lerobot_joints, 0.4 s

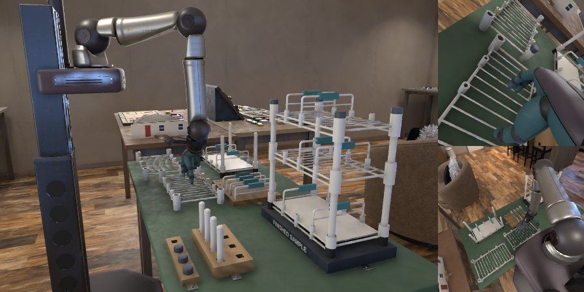R joints 28 84 0 93 -121 -38 4, 368 -56 61, 0 0 -100, 0 100 0, 74, tips 15 2 124, 24 91 125, 6 91 125, -10 40 66, -21 39 60. Torso joints 888. Base. Camera 83 -1282 481, 31 92 -23, 95 -32 -1
{"j1.pos": 28.1, "j2.pos": 84.4, "j3.pos": 0.4, "j4.pos": 93.2, "j5.pos": -121.2, "j6.pos": -38.0, "j7.pos": 3.6, "grip.pos": 77, "thumb_x.pos": 14.9, "thumb_y.pos": 2.2, "thumb_z.pos": 124.1, "index_x.pos": 23.6, "index_y.pos": 91.1, "index_z.pos": 125.4, "middle_x.pos": 6.4, "middle_y.pos": 91.0, "middle_z.pos": 125.2, "ring_x.pos": -9.7, "ring_y.pos": 40.2, "ring_z.pos": 66.2, "little_x.pos": -21.2, "little_y.pos": 38.8, "little_z.pos": 59.6, "t1.pos": 888.1, "forward.pos": 0.0, "left.pos": 0.0, "turn_left.pos": 0.0}

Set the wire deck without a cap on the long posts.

{"j1.pos": 28.1, "j2.pos": 85.7, "j3.pos": 0.3, "j4.pos": 91.9, "j5.pos": -121.2, "j6.pos": -37.9, "j7.pos": 3.5, "grip.pos": 77, "thumb_x.pos": 15.0, "thumb_y.pos": 2.3, "thumb_z.pos": 124.2, "index_x.pos": 23.5, "index_y.pos": 90.6, "index_z.pos": 125.1, "middle_x.pos": 6.3, "middle_y.pos": 90.9, "middle_z.pos": 125.2, "ring_x.pos": -9.8, "ring_y.pos": 40.2, "ring_z.pos": 65.7, "little_x.pos": -21.0, "little_y.pos": 38.8, "little_z.pos": 59.6, "t1.pos": 888.1, "forward.pos": -0.1, "left.pos": -0.1, "turn_left.pos": 0.0}
